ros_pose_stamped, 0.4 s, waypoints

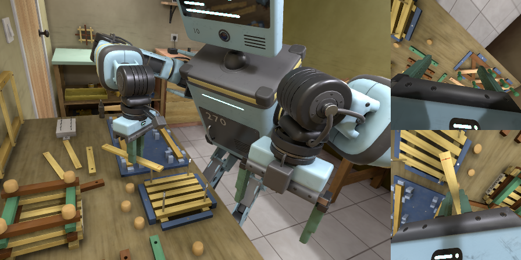R 500 -42 135, 0 0 -100, 97 25 0, 18. L 500 329 209, 0 0 -100, 0 100 0, 110. Base. Camera 832 399 505, -71 -54 -45, -64 76 11
right_pose: {position: {x: 0.4997, y: -0.0415, z: 0.1349}, orientation: {x: 0.614, y: 0.790, z: 0.002, w: 0.001}}
right_gripper: {position: 0.0175}
left_pose: {position: {x: 0.4998, y: 0.3293, z: 0.2092}, orientation: {x: -0.001, y: 1.000, z: -0.001, w: 0.002}}
left_gripper: {position: 0.1100}
base: {forward: 0.0000, left: 0.0000, turn_left: 0.000}

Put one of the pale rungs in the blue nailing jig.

right_pose: {position: {x: 0.4238, y: -0.0761, z: 0.1291}, orientation: {x: 0.425, y: 0.905, z: 0.000, w: -0.002}}
right_gripper: {position: 0.0000}
left_pose: {position: {x: 0.4999, y: 0.3290, z: 0.2093}, orientation: {x: -0.001, y: 1.000, z: 0.000, w: 0.002}}
